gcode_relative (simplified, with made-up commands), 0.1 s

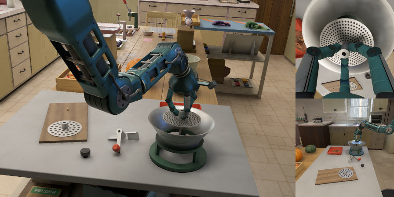R 611 78 971, 13 4 -99, -99 10 -12, 18, tips 0 -18 152, 15 8 152, -15 8 153. Base. Camera -171 -489 1430, 67 63 -40, 70 -72 5

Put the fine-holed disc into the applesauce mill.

G91 G1 X0.5 Y0.2 Z-12.7 A0.0 B0.0 C0.0 S2.9
